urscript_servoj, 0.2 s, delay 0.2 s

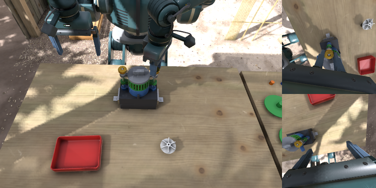R joints 135 45 -106 109 -55 97 -119, 373 -183 244, 0 0 -100, 0 -100 0, 110. L joints 139 21 -120 103 134 -76 127, 393 63 188, -1 0 -100, 89 -45 -1, 27. Torso joints 267. Base. Camera 822 7 640, -58 1 -81, -1 100 2
servoj([2.3631, 0.7878, -1.8428, 1.8957, -0.9573, 1.6924, -2.0720]) # right
rq_move(0) # right
servoj([2.4178, 0.3586, -2.0874, 1.7924, 2.3340, -1.3199, 2.2238]) # left
rq_move(192) # left
set_torso([0.267])
set_base([0.000, 0.000, 0.0000])

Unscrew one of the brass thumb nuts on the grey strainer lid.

servoj([2.4248, 0.3513, -2.1024, 1.7885, 2.3478, -1.3174, 2.3219]) # left
rq_move(157) # left
